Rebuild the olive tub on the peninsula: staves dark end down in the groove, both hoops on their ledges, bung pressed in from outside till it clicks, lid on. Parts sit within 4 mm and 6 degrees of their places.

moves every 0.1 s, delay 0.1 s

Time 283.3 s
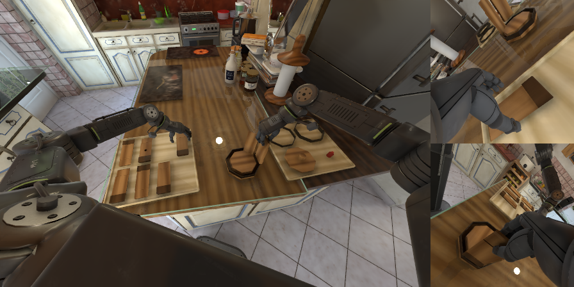C552 R547612337500600500402500481003t514531604i520546605m506546605r492536547l482535543e598559277 L456641363501600500402501480068t513501604i518420605m503420605r489420602l477419589e396577299 E518552

R496504504e490496508 L501521499t500497500i500503500m500503500r500503500l500502501
R498505502500499500500e492499506 L500513498t500495500i500505500m500505500r500505500l500504502
R500508500 Lt500495500i500505500m500505500r500505500
R501513498 L501501498t500495500i500505500m500505500r500505500l500504501
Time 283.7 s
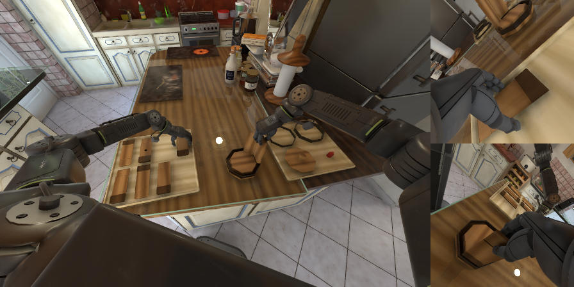C552 R545614339500600499402500479003t514531604i520546605m506546605r492536547l482535543e595558279 L456649363500600500402500481063t513499604i518423605m503423605r489423602l477421590e399580300 E518552

R502515498 Lt500495500i500505500m500505500r500505500l500504501
R502511499 Lt500495500i500505500m500505500r500505500l500506500
R502506499 Lt500495500i500505500m500505500r500505500l500506500
Lt499500500i500501500m500505500r500500501l500505500
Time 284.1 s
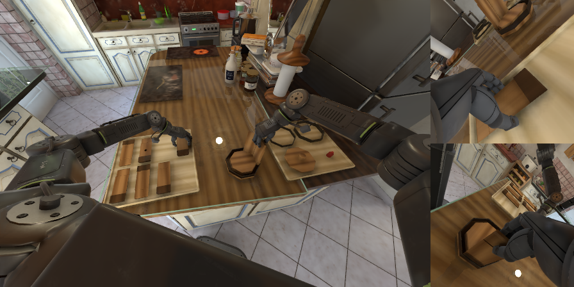C552 R545618339500600499402500478003t514531604i520546605m506546605r492536547l482535543e594560280 L456649363500600500402500481054t513494604i518429605m503427605r489428602l477427592e399581300 E518552

Lm500505500r500499500l500505500
Lm500505500l500506500
Lt500497500i500501500m501500500l500501500
Lt501492500i500503500m500501500r500501500l500498500
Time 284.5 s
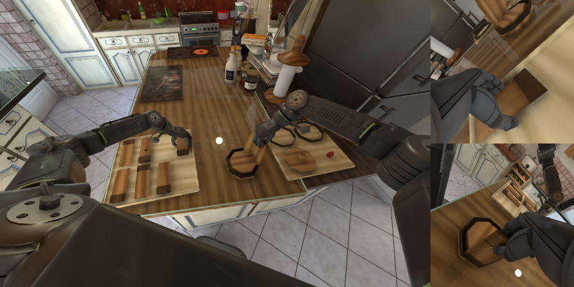C552 R545619339500600499402500478003t514531604i520546605m506546605r492536547l482535543e594560280 L457649363500600500402500481053t513495604i518429605m503430605r489428602l477435592e399581300 E518552

Lt501487500i500506500m500502500
Lt501487500i500507500m500503500r500502500
Lt500487499i500508499m500505499
Lt500488499l500501500
hold
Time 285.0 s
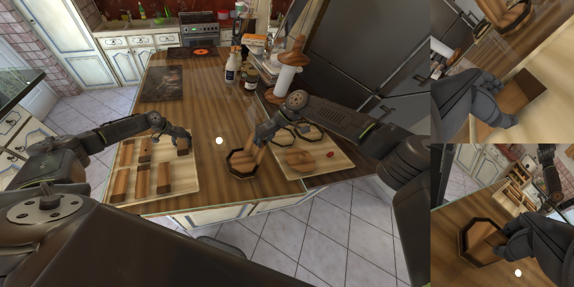C552 R545619339500600499402500478003t514531604i520546605m506546605r492536547l482535543e594560280 L456649363500600500402500481049t513492605i518430605m503430605r489429602l477433592e399581300 E518552

Rt501506498i499497499m499497499 L500497499m500504500r500502500
Rt500499500i500499500m500499500 L500491499
Ri500501500m500501500 L502482496502503498500
Rt500499500i500502500m500502500 L504471491505510495500
R501496498t500499500i500503500m500503500 L508465485508516492500
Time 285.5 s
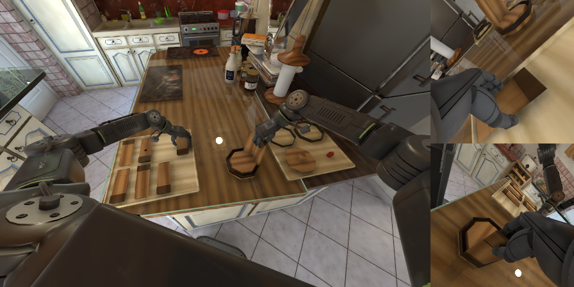C552 R545619339500600499402500478006t514529605i520547606m506547605r492536547l482535543e594560280 L457647363500600501402500481049t513492605i518431605m503430605r489429602l477434592e398580300 E518552

R501488498t500498500i500503500m500503500 L511464479510519491500
R500477498t500492500i500509500m500509500r500500502l500499502 L514466475510520490500
R499465497500501501500t499493500r500499503l501498503 L516469471510521490500
R494460492501503505500r500497504l501498505e511483493 L518472469510521489500
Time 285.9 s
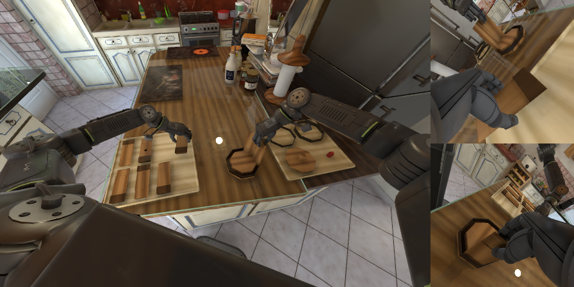C552 R545616339500600499402500478013t513526605i520552606m506552605r492536547l482535543e595559279 L460636358510599510401510501049t513492605i518431605m503430605r489429602l477434592e393576296 E518552

R485460484501507511500r500498505l500499502e519487486 L519475467510521489500
R477463475501509516500r500500503l500500501 L520477466510521489500
R471466470500509520500r500501503l500500501 L521479465510521489500
R469468468499507521500r500500502l501499502 L521480465510521489500e496496495
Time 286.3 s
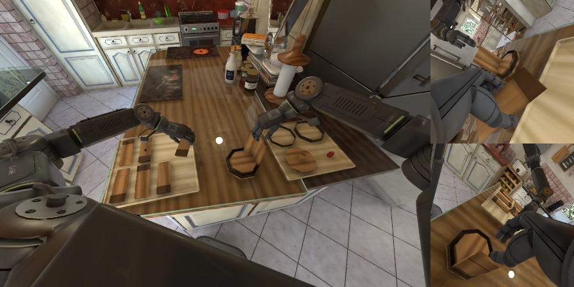C552 R541603335491600501402491484024t513521605i520557606m506557605r492534553l482533547e601554275 L466627348525595517406520526049t513492605i518431605m503430605r489429602l477434592e389573292 E518552

R468469468497505521500 L521481465511521489500e496496495
R467470469494503521500r500500501 L521483464511521489500e498497497
R467471469492501520500l500500501 L521484464510521490500
R466476470490499520500 L521485464510521490500
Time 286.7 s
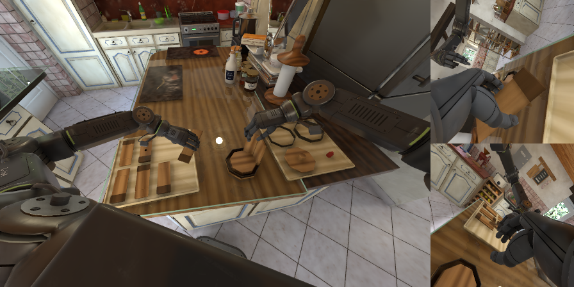C552 R530593326469595500405469491024t513521605i520558606m506557605r492534555l483532549e607556269 L473621337541589521418526550049t513492605i518431605m503430605r489429602l477434592e387572290 E518552

R465484471489498519500l500501501 L521485464510521490500
R466493474487496518500e491534503 L521486465510521489500
R469501478486495516500e486541505 L520487466510521489500
R477504484488495513500e486538504 L519488468510521489500
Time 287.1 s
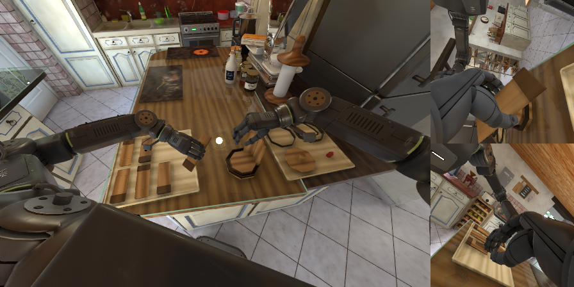C552 R518586316450586489414449495024t513521605i520558606m506557605r492534555l482533550e607562269 L481616326556581519435528571049t513492605i518431605m503430605r489429602l477434592e387572290 E518552

R486503490492497508500e490526502 L519488469510521489500
Re495512501 L518489470510521489500
L518489471510521490500
L516490473510520490500
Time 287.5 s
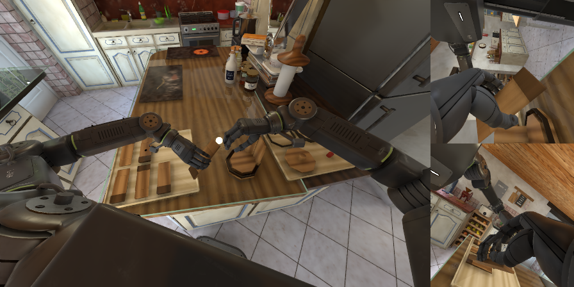C552 R511587312442578478420440497024t513521605i520558606m506557605r492534555l482533550e603572269 L487612315569571513458525587049t513492605i518431605m503430605r489429602l477434592e389575290 E518552

L515491475510519490500
R501500499 L511493480508515492500
L507496488505510495500
hold
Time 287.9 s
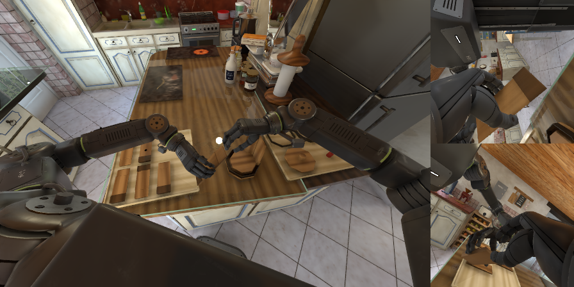C552 R511587312441578477421439498024t513521605i520558606m506557605r492534555l482533550e603572269 L492609307578562505480518596049t513492605i518431605m503430605r489429602l477434592e391579292 E518552

hold
L501499498
hold
R499501498
R494509497499500501500 Lt499488499r501502500
